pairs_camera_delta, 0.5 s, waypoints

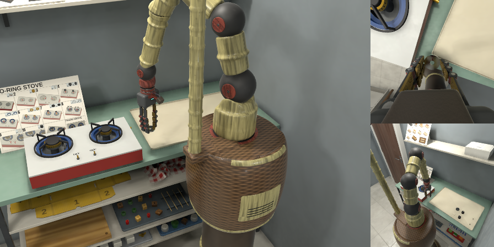R -163 9 1700, 0 84 55, 66 -41 63, 46. Base. Camera 1079, 1 -84 -55

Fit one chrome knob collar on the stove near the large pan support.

position x=-173 y=+21 z=-106 rotation rx=-0.5 ry=-0.2 rz=+0.4 grip=-7 | base forward=+0 left=+0 turn_left=+0.0
